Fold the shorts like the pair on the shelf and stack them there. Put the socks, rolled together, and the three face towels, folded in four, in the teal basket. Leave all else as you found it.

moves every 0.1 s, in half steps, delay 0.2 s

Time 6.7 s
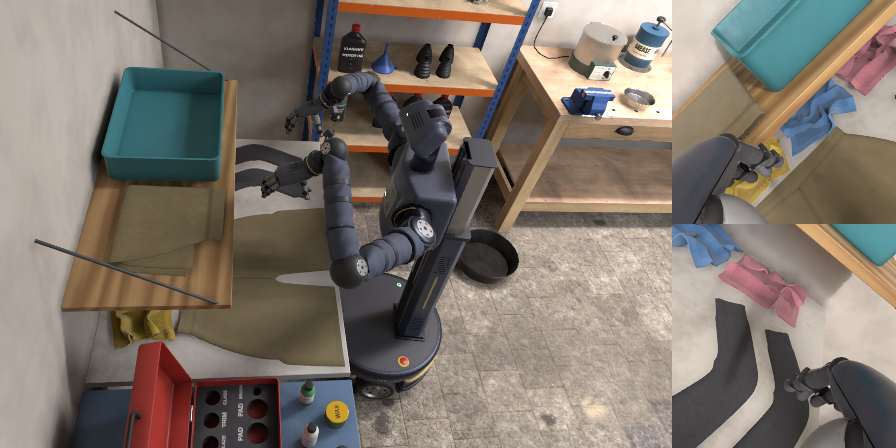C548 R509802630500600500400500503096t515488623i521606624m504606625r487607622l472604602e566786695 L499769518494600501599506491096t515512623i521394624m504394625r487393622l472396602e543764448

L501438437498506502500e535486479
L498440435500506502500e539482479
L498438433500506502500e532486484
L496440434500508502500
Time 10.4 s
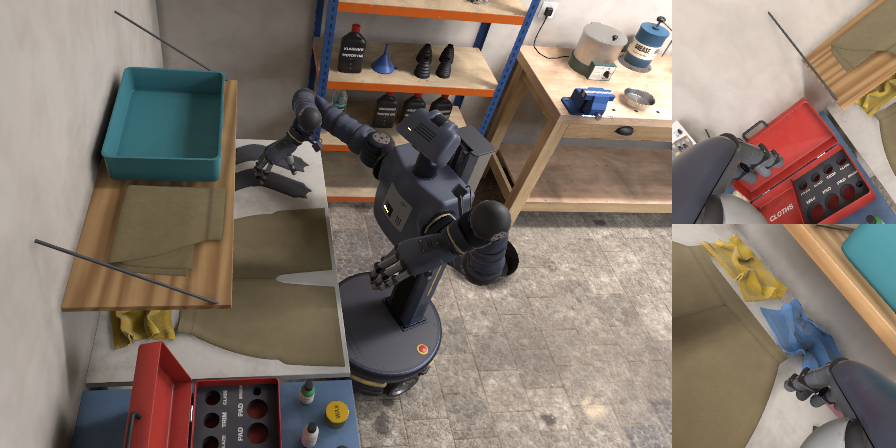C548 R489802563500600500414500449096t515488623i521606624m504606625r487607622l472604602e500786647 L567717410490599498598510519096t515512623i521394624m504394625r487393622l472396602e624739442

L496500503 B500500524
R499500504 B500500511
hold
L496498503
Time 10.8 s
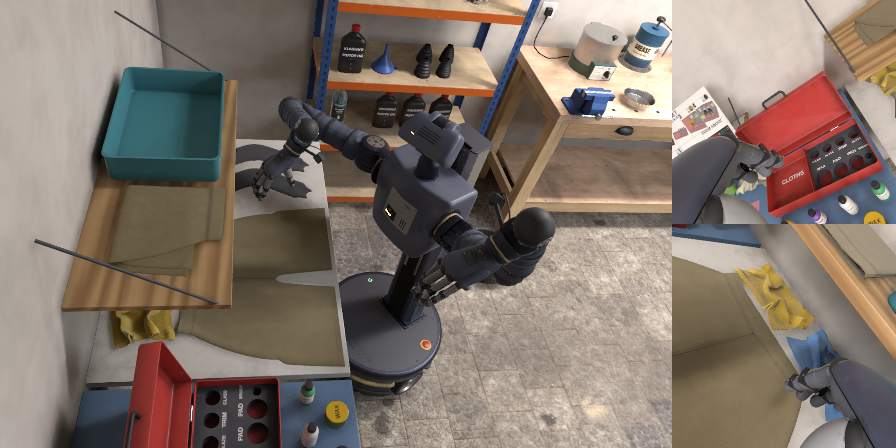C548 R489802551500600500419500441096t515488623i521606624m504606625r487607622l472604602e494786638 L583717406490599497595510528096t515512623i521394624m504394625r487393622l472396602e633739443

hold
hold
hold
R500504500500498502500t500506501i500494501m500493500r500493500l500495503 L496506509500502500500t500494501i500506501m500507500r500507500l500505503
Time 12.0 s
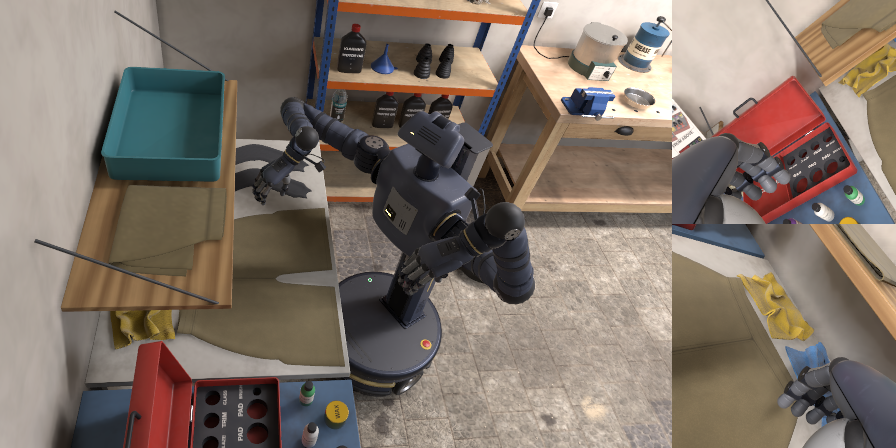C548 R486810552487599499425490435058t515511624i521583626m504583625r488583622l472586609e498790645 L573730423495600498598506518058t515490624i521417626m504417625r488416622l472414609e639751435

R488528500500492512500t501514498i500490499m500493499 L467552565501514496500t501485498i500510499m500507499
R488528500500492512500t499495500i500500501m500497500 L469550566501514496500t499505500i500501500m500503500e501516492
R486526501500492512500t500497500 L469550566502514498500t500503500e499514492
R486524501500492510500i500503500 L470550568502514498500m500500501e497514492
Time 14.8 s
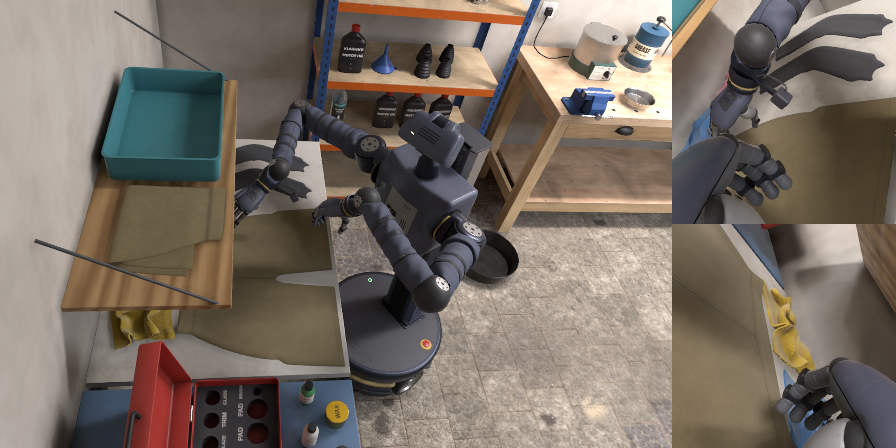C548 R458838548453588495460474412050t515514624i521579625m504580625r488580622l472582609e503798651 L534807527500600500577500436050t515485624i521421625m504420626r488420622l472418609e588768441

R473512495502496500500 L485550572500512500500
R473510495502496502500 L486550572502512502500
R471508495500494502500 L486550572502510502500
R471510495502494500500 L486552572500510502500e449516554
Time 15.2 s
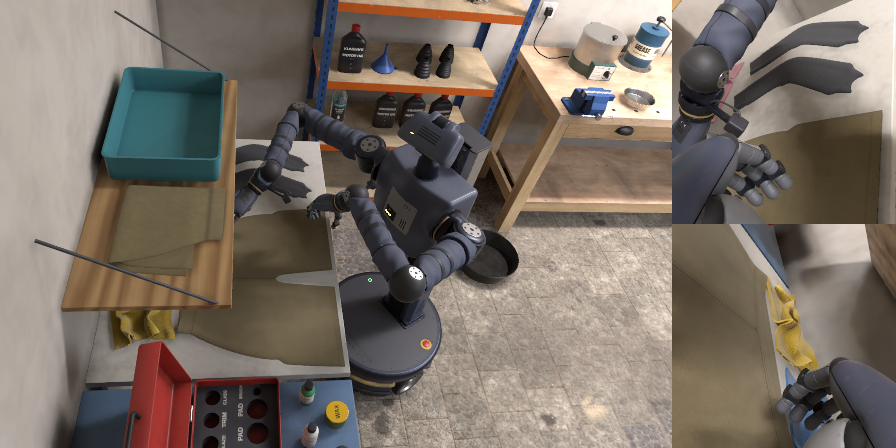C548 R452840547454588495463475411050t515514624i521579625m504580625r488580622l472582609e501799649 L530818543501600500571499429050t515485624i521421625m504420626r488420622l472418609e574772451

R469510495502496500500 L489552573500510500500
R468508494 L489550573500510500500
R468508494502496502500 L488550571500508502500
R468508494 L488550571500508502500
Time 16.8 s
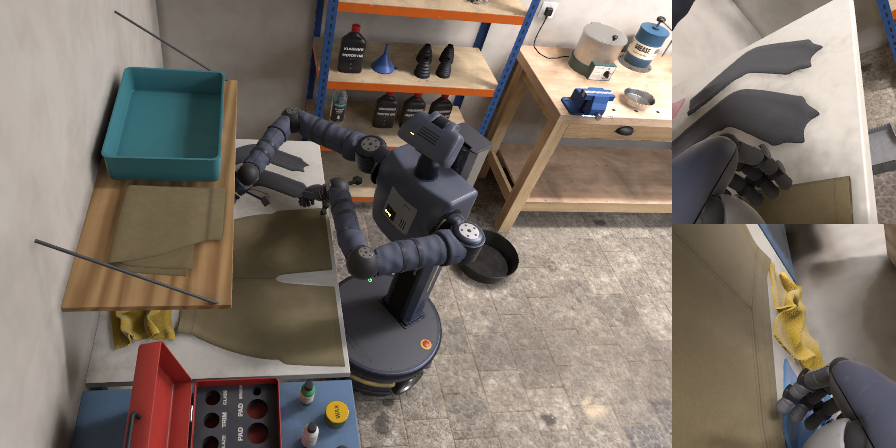C548 R437845544453588495469478408050t515514624i521579625m504580625r488580622l472582609e497799643 L525842576500600500560500420050t515485624i521421625m504420626r488420622l472418609e555790477

R491504497504500489500 L500508502
R487506496506500487500 L501512504
R485506495507502484500 L501514504e498516502
R485506495507502482500 L501514504498502500500e498522502
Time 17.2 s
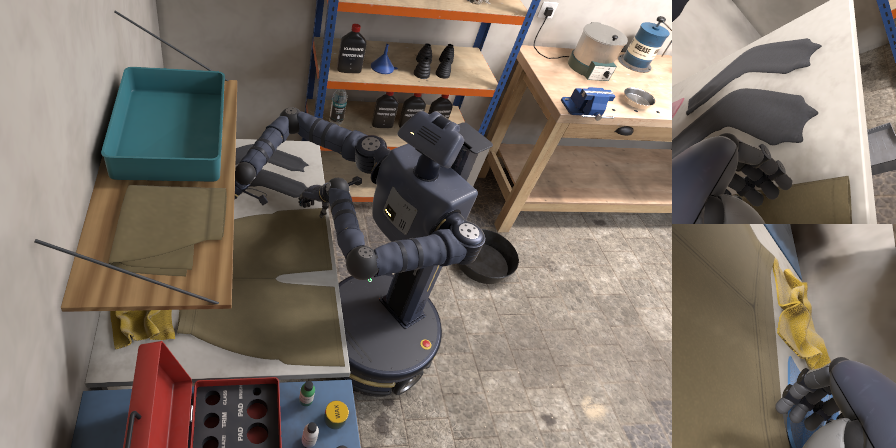C548 R435846544460591497467483407050t515514624i521579625m504580625r488580622l472582609e495799640 L525844577500600500560500420050t515485624i521421625m504420626r488420622l472418609e555791478

R487508494507502482500 L501512504e499528504
R487508494507500484500 L501512506e499530506
R485506495507500484500 L501514504
R487506496507502484500 L501514504
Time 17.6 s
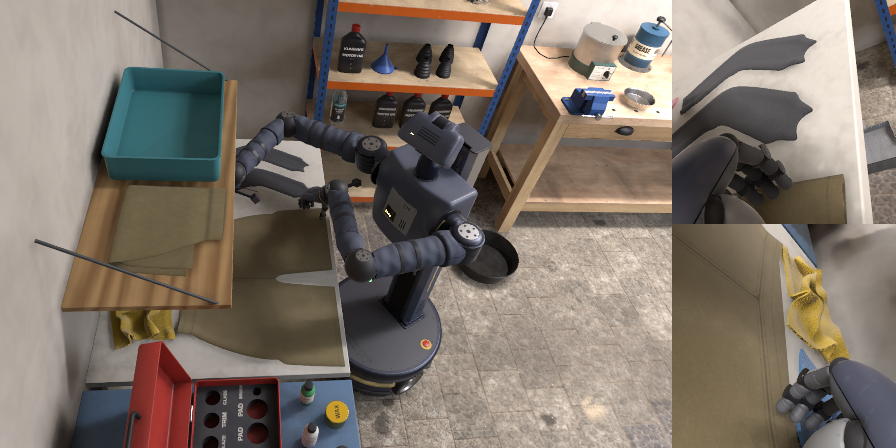C548 R433848543471596503465492407050t515514624i521579625m504580625r488580622l472582609e492799634 L525846578500600500559500419050t515485624i521421625m504420626r488420622l472418609e555797479

R491504496506502487500 L500510502
R495502497504500491500 L500506502
R498502498
hold
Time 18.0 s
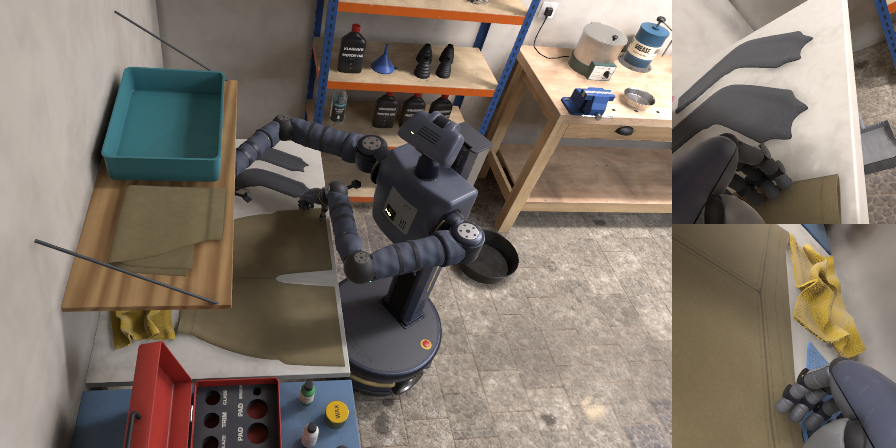C548 R431849542481598507464500407050t515514624i521579625m504580625r488580622l472582609e490799629 L525849578500600500559499419050t515485624i521421625m504420626r488420622l472418609e555798479

hold
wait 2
R500502500 L500502500
R500504502 L500504500
R498506500 L500506500
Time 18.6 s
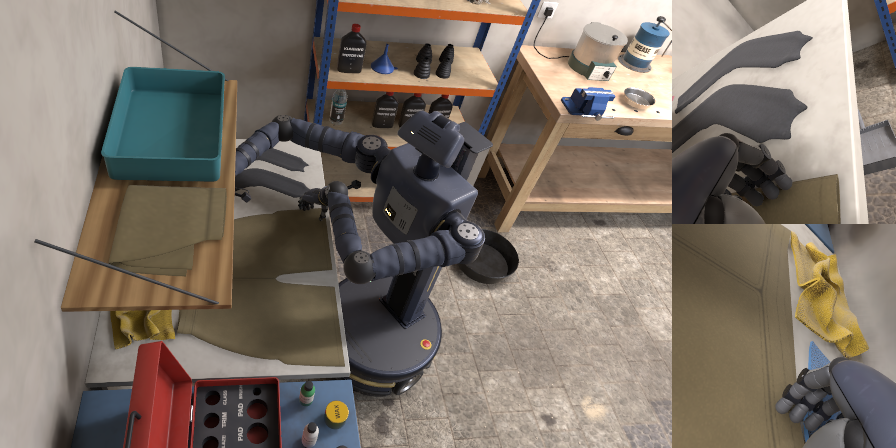C548 R431849542481598508464500407050t515514624i521579625m504580625r488580622l472582609e489799628 L525849578500600500559500419050t515485624i521421625m504420626r488420622l472418609e555798479

R498506500 L500506500
R500506500 L500506500
R500506500 L502506500
R500506500 L502506500
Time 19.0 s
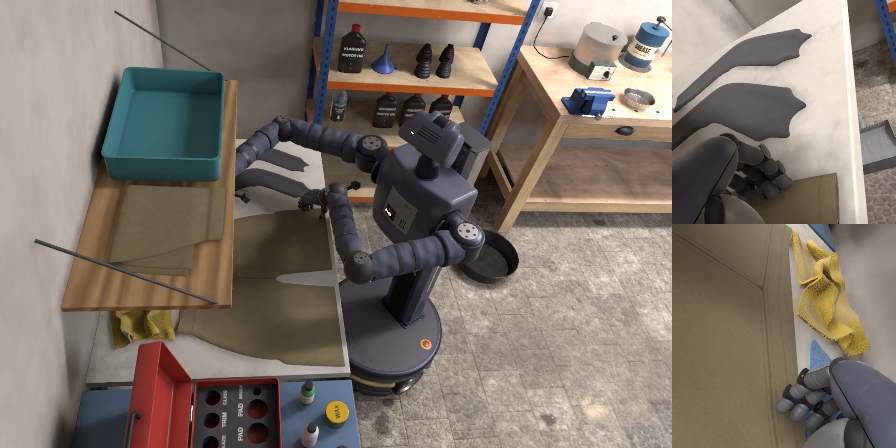C548 R430850543481598508464500407050t515514624i521579625m504580625r488580622l472582609e489799628 L525850578500600500559500419050t515485624i521421625m504420626r488420622l472418609e555799480

R500508500 L500506500
R498508502 L500506500
R498508502 L500506500
L500506498
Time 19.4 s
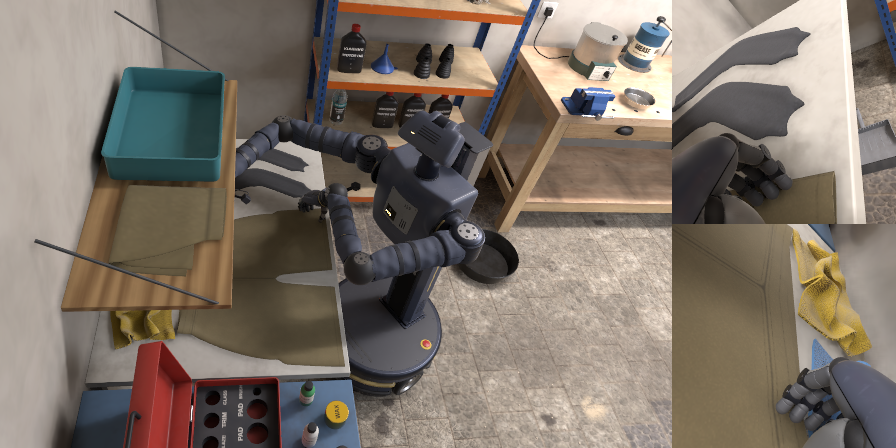C548 R430851542481598507464500407050t515514624i521579625m504580625r488580622l472582609e490800628 L525851578500600500559500419050t515486624i521421625m504421625r488420622l472418609e555800480

Ri500500501
hold
Lt500500501
Rt500505500i500495500m500496500r500495500l500495500 Lt500495500i500505500m500505500r500505500l500505500
Ri500494500
R498510502m500496501r500495500l500495500 Lt500495500r500505500l500505500
Rt500504500i500494499m500496500r500495500l500495500 L500506500i500504500m500505500r500505500l500505500
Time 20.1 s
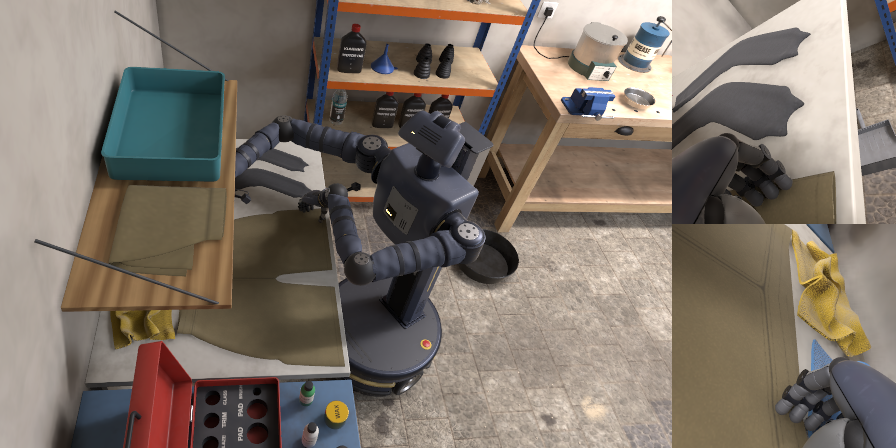C548 R430851542481598507464499407047t515516624i521578626m504578625r488578622l472579609e490800628 L525851578500600500559500419047t515485624i521423625m504422625r488422622l472421609e555800479

Ri500494499m500495500r500495500l500495500 Lt500496500i500504500m500505500r500505500l500505500
Rt500503500m500495500r500495500l500495500 Lt500495500i500504500r500505500l500505500
Rt500503500m500495500r500495500l500495500 Li500504500m500505500r500505500l500505500
Rt500504500m500495500r500495500l500495500 Lt501495500i500504500m500505500r500505500l500505500
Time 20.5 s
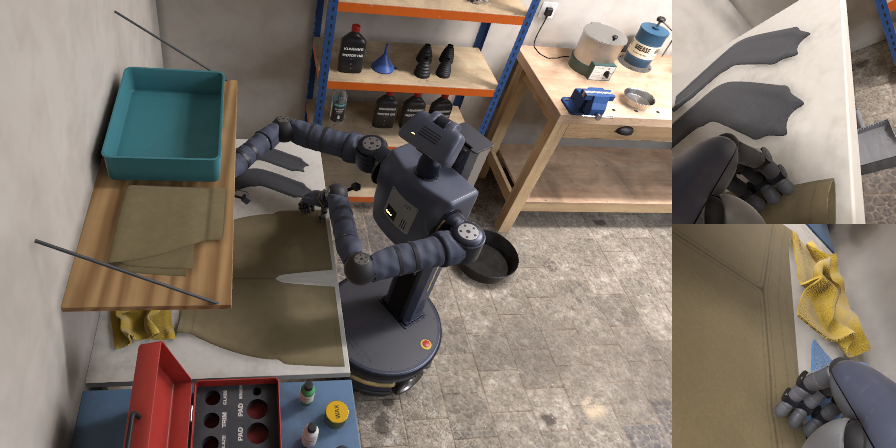C548 R430851542481598507464499407038t515520624i521575625m504572625r488571622l472573609e490800628 L525851578500600500559500419040t514483624i521428625m504427625r488428622l472427609e555800479

R499510504m500495500r500495500l500495500 Lt501494500i500504500r500505500l500505500
Rt500504500i501496500m500495500r500495500l500495500 Lt501494500i500504500m500505500r500505500l500505500
Rt500504500i501501500m500495500r500495500l500495500 Lt501493500i500504500m500505500r500505500l500505500
R499512504t500504500m500495500r500495500l501494500 Lt501493499i500504500m500505500r500505500l501506500
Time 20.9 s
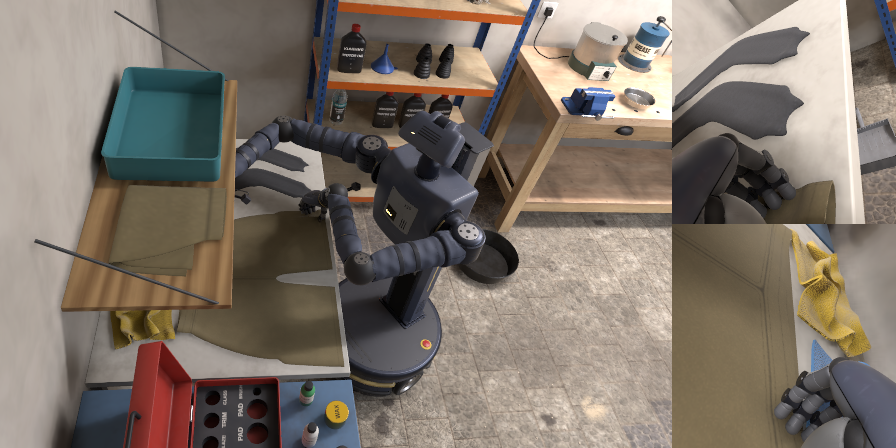C548 R430851542481598507464499407032t515524624i520574625m504567625r488565622l472567609e490800628 L525851578500600499559500419034t514481625i521432625m504432625r488434622l472433609e555800480

Rt500504500i500501500m500495500r500495500l501494500 Lt501492499i500504500m500505500r500505500l501506500
Rt500504500i500501501m500495500r500495500l500494500 Lt501492499i500504500m500505500r500505500l500506500
R498510502t500505500i500501501m500495500r500495500l500495500 Li500504500m500505500r500505500l500505500
Rt500505500m500495500r500494500l500495500 Lt501494500i500505500m500505500r500505500l500505500
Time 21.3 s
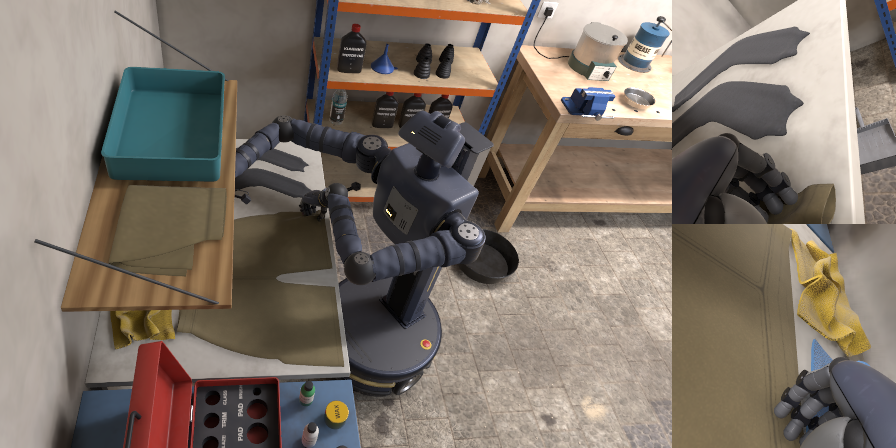C548 R430851542480598507464499407026t515527624i521575625m504561625r488559622l473560609e490800629 L525851578500600499559500419024t514476624i521437625m504437625r488440622l473440609e555800480

Rt500505500m500495500r500494500l500494500 Lt501494500i500505500m500505500r500505500l500506500
Rt500505500m500495500r500494500l500494500 Lt500494500i500505500m500505500r500506500l500505500
Rt499506500m500494500r500494500l500495500 Lt501493500i500505500m500505500r500506500l500505500
Rt499506500m500494500 Lt501492500i500505500m500506500r500506499
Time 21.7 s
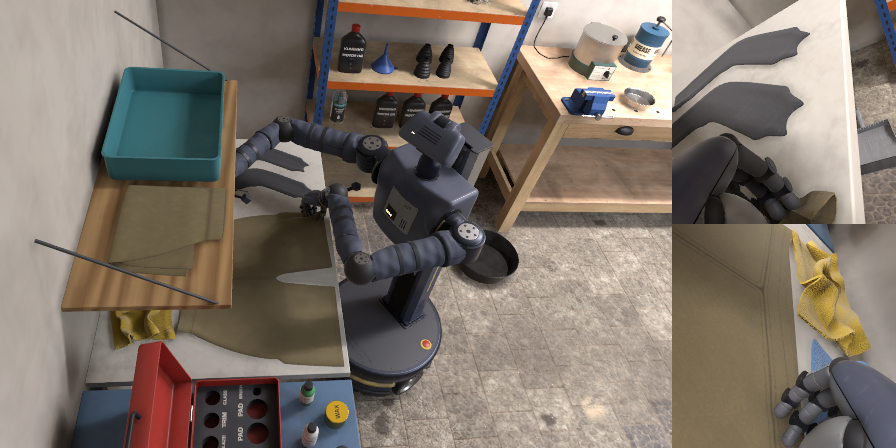C548 R430851542481598507464499407018t516532625i521575625m504555626r488552622l472553610e490800629 L525851578500600499559500419015t514472625i521443625m504442625r488446622l472447609e555800480

Rt499507500m500494500 Lt501494500i500505500m500506500
Rt500507499 Lt501497499i500505499m500506499
Rt500508499 Li500506499m501506500
Rt500509499 Lt502486496m501503498r500501500
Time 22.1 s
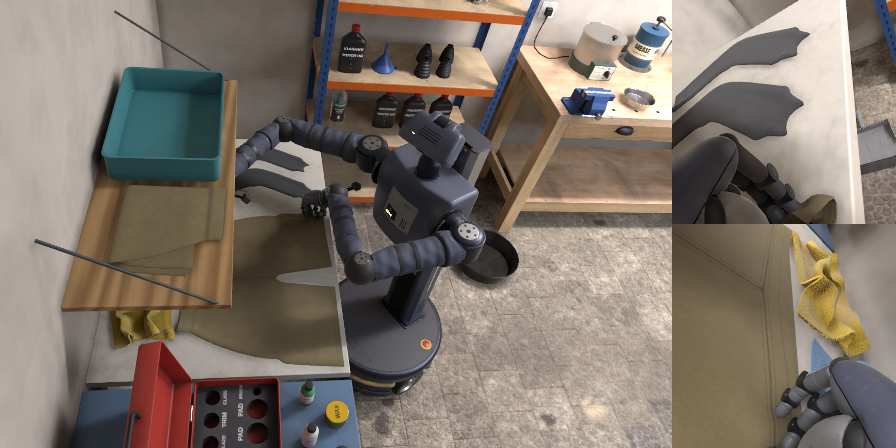C548 R430851542481598507464499407010t515536625i521575625m504548626r488548622l472549609e490800629 L525851578500600499559500419006t514469626i521448626m503448626r487452622l472451609e555800480

Lt503470490i499511495m501505497
Rt499507499 Lt506458480i498517490m501508494
Rt500510496i500495499m500497498r500507500l500507500 Lt507457477i498520489m501510494
Rt502525488i500486497m501493495
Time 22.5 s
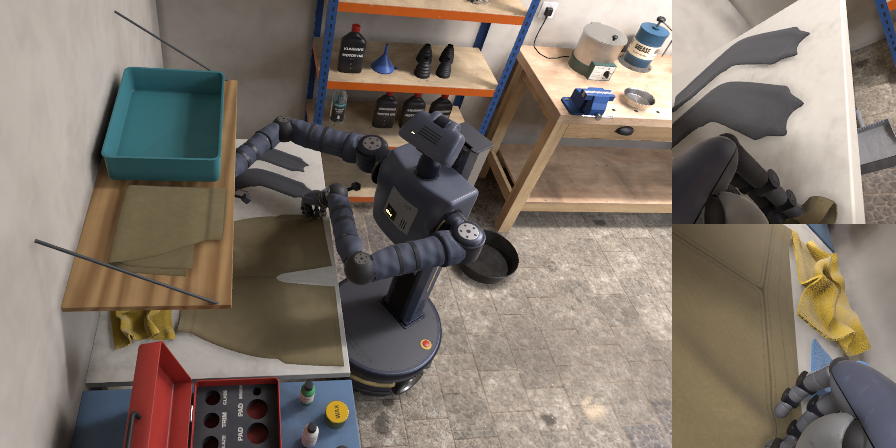C548 R430851542481598507464499407005t516541626i521575625m504547626r488547622l472549609e490800629 L525851578500600499559500419000t513465624i521450625m504450625r487453622l472451609e555800479

R498510500t505537478i500479495m501489493
Rt504533478i500479494m501489493
Rt503526482m500493496
R498510502t503523484
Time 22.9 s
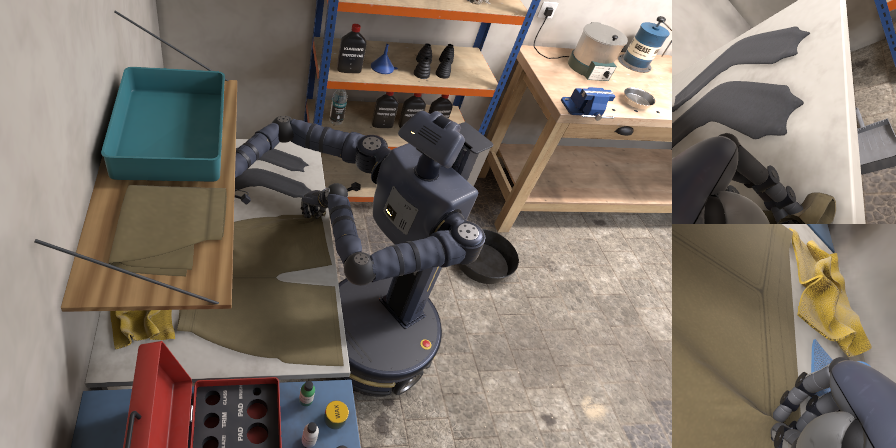C548 R430851542481598507464499407000t517556619i521570624m505541622r488554622l472556609e489800628 L525851578500600500559500419000t514463624i521449625m508450625r487453622l472451609e555800479

L500508500
hold
hold
L498506500
hold
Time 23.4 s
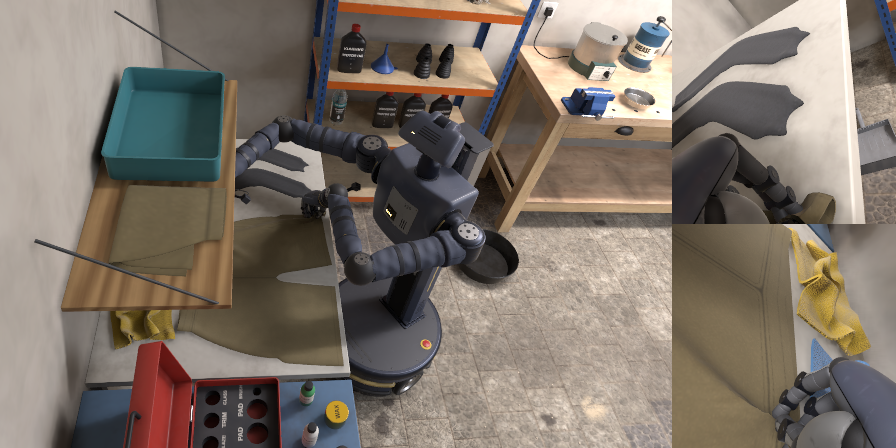C548 R430851542480598507464499407000t518561617i522571625m505539621r488554622l472556609e490800628 L525851578500600500559500419000t514463624i521449625m508450625r487453622l472451609e555800479

hold
hold
L500508500
hold
hold
L500506500
hold
Li498523488
L500508500
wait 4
R500504500500500498500t502514490i498483495m500500499r500502500l500502500
R500506500t499491502i499493498m499516504r500510500l499510501
R500504500499500496500t498466508i499504500m500534506r500521500l500520501
R500500502499500494500t498459508i500508500m500537505r500517500l500518500
R500498502499500492500t498459506i500512501m499527502
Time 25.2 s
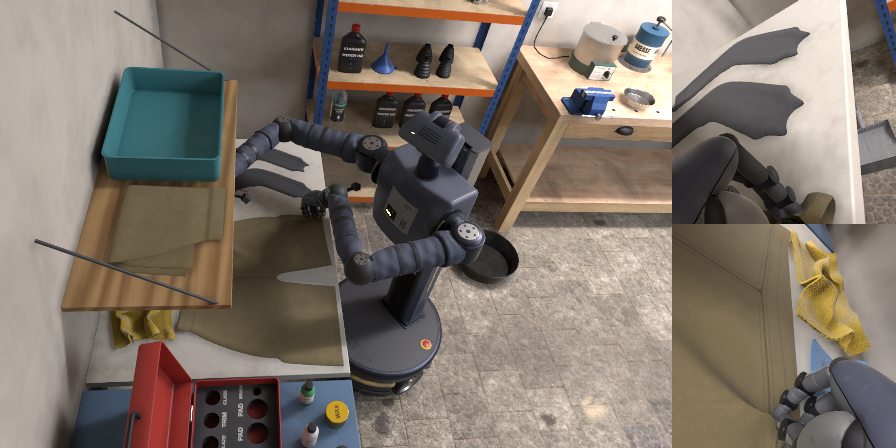C548 R430851542481598506464499407000t517559617i521570624m505544621r488560622l471562610e490800629 L525851578500600500559500419000t514463624i521449625m508450625r487453622l472451609e555800479

R498498500497502492500t499475501i500509501m499518500r500508499l501509499
R498500500497500494500t499489500i500506501m499512500
R500500500497500494500r500505500
R500500500497500492500m500499500
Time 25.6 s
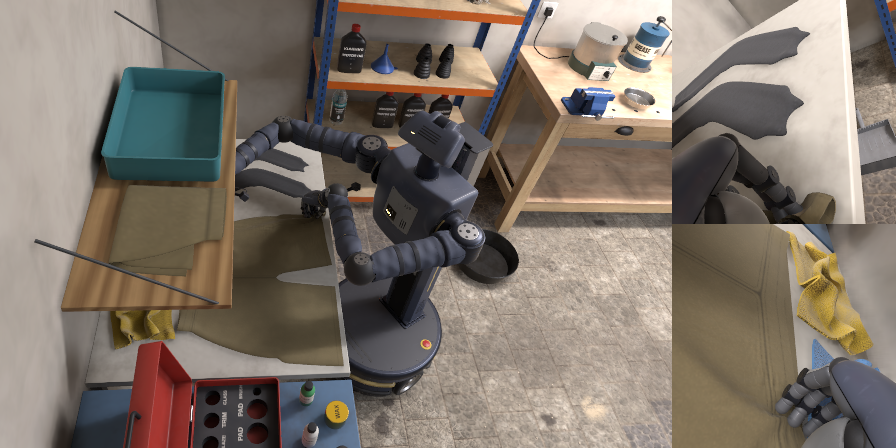C548 R431851543486599504463499407051t515515625i521581625m504579625r487576622l472580610e490800628 L525851578500600500559500419000t514463624i521449625m508450625r487453622l472451609e555800479

R500500500495500493500t500501500i499500500m500496500
R500500500495500493500t500507500i500499500m500499500r500499500l500498500
R500500502497500492500t501513499i500495500m500499500
R500502502497500492500t501519497i500492499m500498499
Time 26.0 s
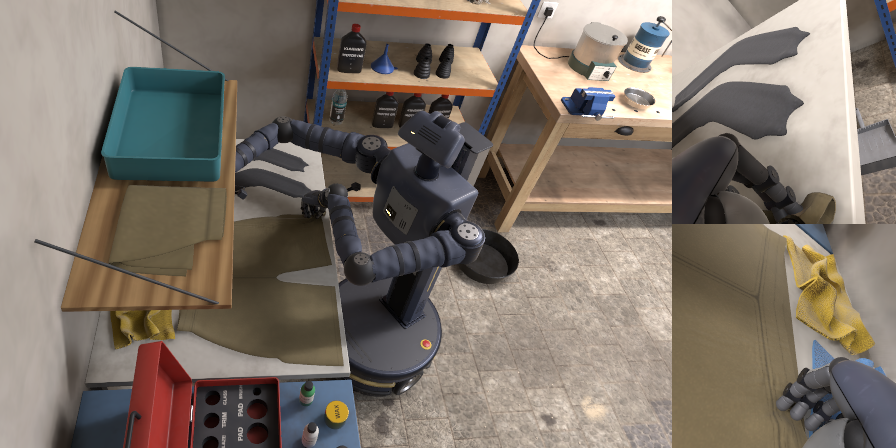C548 R431851542491600501464498407053t515514624i521583626m504581625r487580622l473582610e490801628 L525851578500600500559500419000t514463624i521449625m508450625r487453622l472451609e555800479

R500502502497500492500t501514498i500492499r500497500l500498500
R500500502497500494500t500506499m500496500r500495500l500496500
Rt500499501r500494500l500495500
Rt499497501m500497500r500495500l500495500
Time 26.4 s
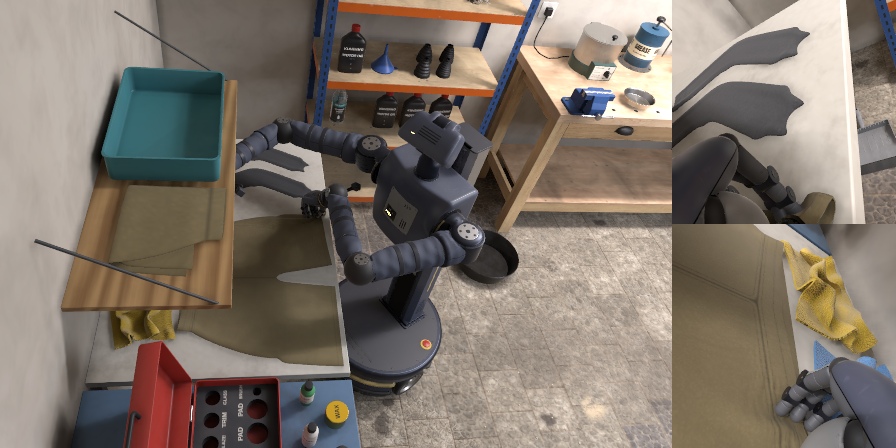C548 R431851543497600499463497407030t516532622i521575625m504579624r487578622l473579610e489801628 L525851578500600500559500419000t514463624i521449625m508450625r487453622l472451609e555800479

Rt500497501m500498500r500496500l500496500
R500502500t500497500
Rl500498500
Rt500498500r500499500
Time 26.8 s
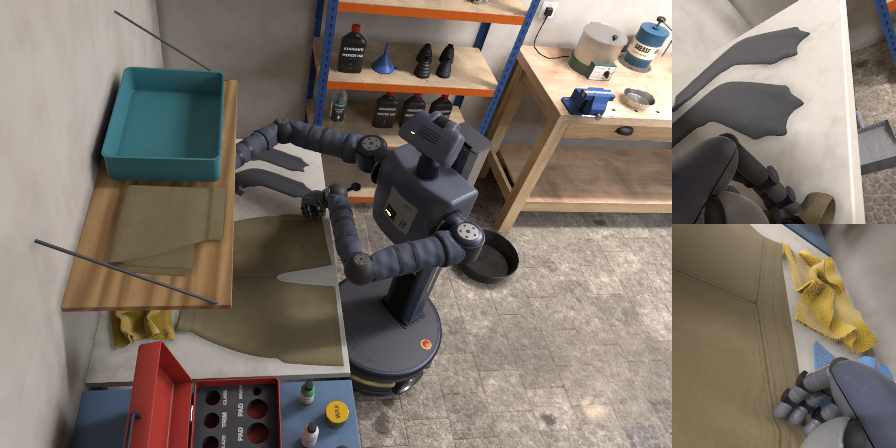C548 R431851543497600498463497407032t515528623i521574625m504576625r488571622l472573610e489801628 L525851578500600500559500419000t514463624i521449625m508450625r487453622l472451609e555800479

Rt500498501
Ri500501500
hold
Rt500499500
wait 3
R500504502498500500500
R500506502
R500506502
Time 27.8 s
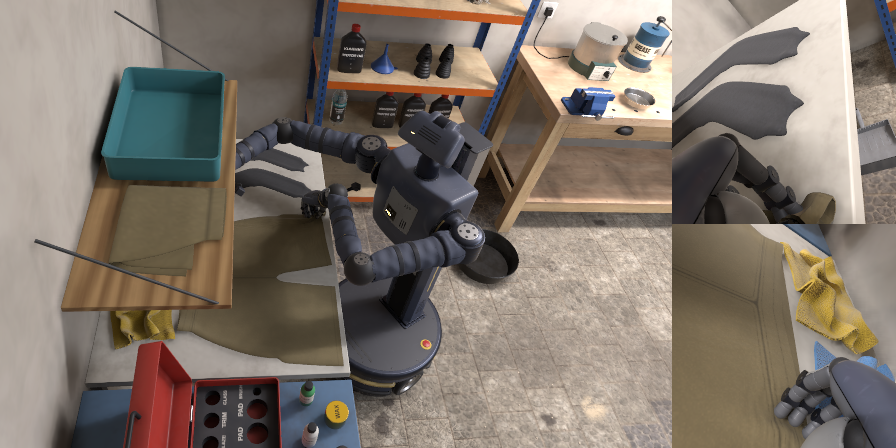C548 R431851543497600498463497407035t515525624i521574625m504576625r488570622l472572610e490801628 L525851578500600500559500419000t514463624i521449625m508450625r487453622l472451609e555800479

R500508500
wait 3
R498508500t501508499i500495500m500498500
R498508498t502522494i500488498m500494499
R497508496t504535486i500481496m500490498
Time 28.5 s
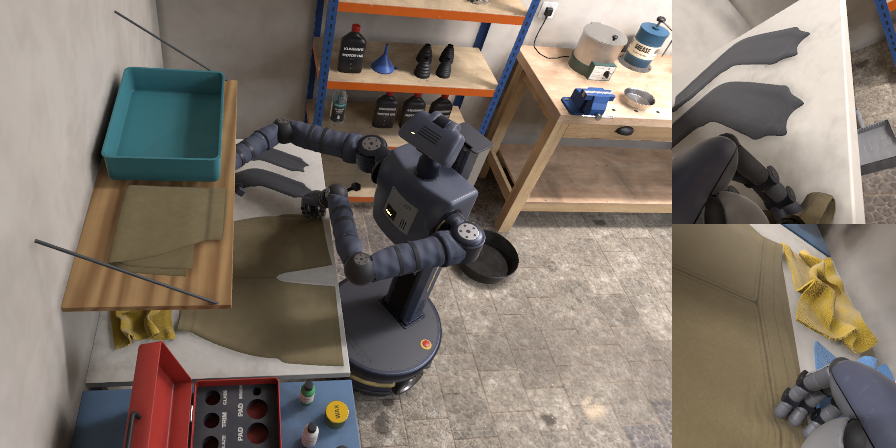C548 R431851543497600497463496407033t515526624i521574625m504576625r488570622l472572610e490801628 L525851578500600500559500419000t514463624i521449625m508450625r487453622l472451609e555800479

R497508496t504534484i499481494m500489497r500498500l500498500
R497506496t503522488i499485495m500490497r500496500l500496500
Rt502516491i499485495m500492498r500495500l500495500
R497506496t502516491i500484495r500496500l500495500
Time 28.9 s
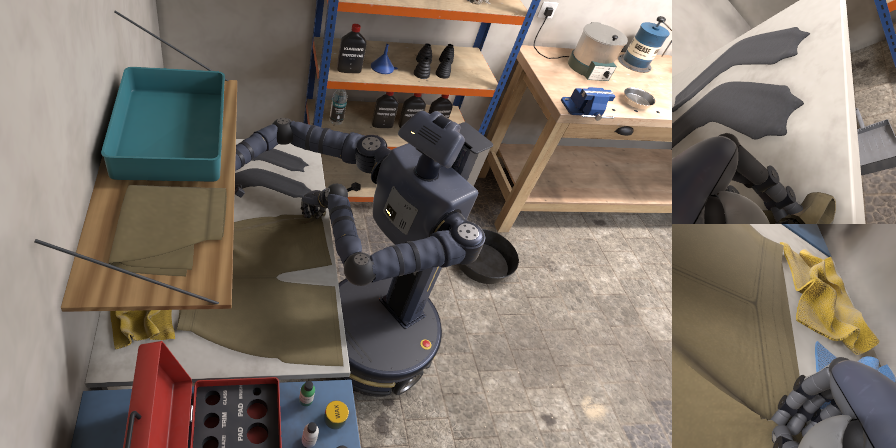C548 R431852542497600497464496407000t517551617i520563623m504565622r488568622l472570610e489802627 L525851578500600500559500419000t514463624i521449625m508450625r487453622l472451609e555800479

R497506494t502517491i500483495m501494499r500497500
R497508494t503518490i500483494r500497500l500497500
R497508494t503519490i499482494m500494499r500497500l500497500
Rt503519489m500493498r500497500
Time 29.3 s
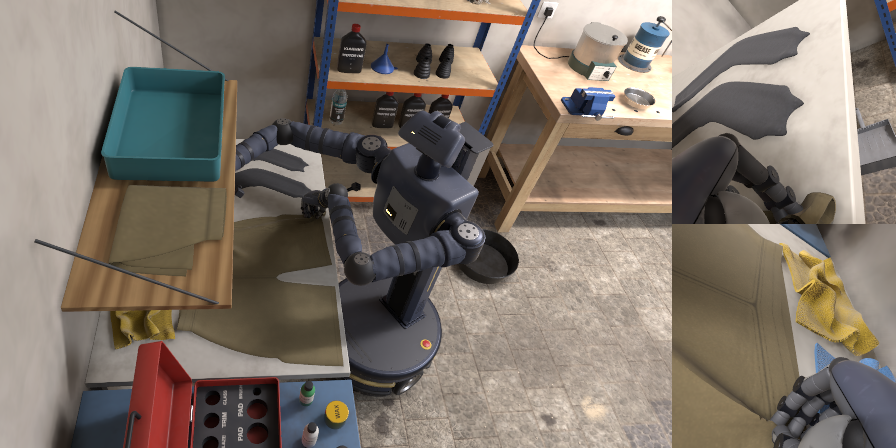C548 R431852541497600497463496407000t517551617i521562624m504562623r488564622l472566610e489802627 L525851578500600500559500419000t514463624i521449625m508450625r487453622l472451609e555800479

R497508496i498481493l500498500
R495508495t503520488i499480493m500493498r500498500l500498500
R495508495t503521488r500498500
R495508495
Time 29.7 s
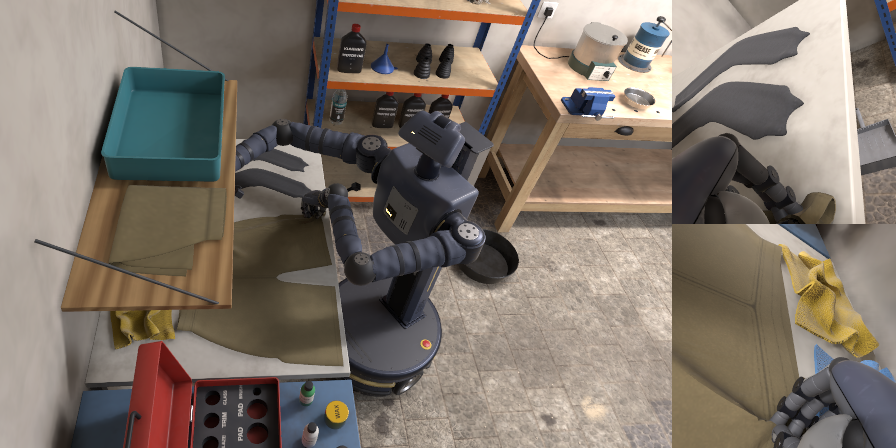C548 R431851540497600497464496407000t517551618i521562624m504560623r488561622l472563610e489802626 L525851578500600500559500419000t514463624i521449625m508450625r487453622l472451609e555800479

R497508494t503522487i498480492m501495499r500498500l500498500
R499508494i497479492r500498500l500497500
R499508494r500498500
Rt503523486m500494498r500498500
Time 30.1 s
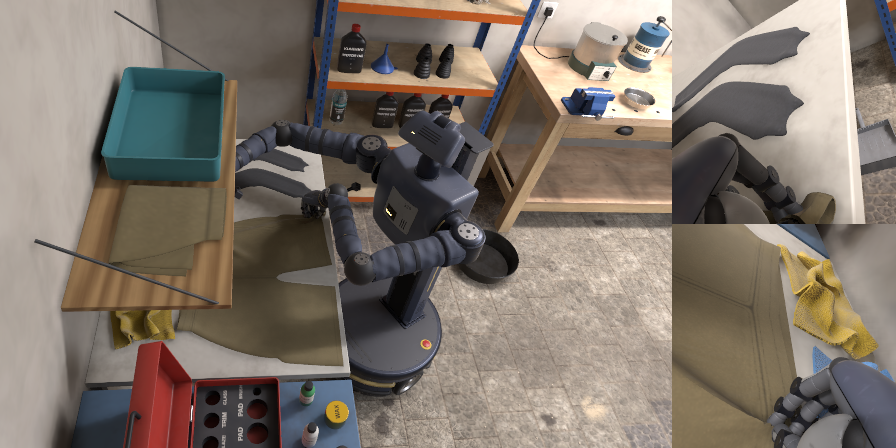C548 R430851539497600497463496407000t517552619i523561625m505557623r488558622l472560610e488802625 L525851578500600500559500419000t514463624i521449625m508450625r487453622l472451609e555800479

Ri497479491r500498500l500499500
Rt504524485i498478491
Rt504524485m500494497r500498500l500498500
hold
hold
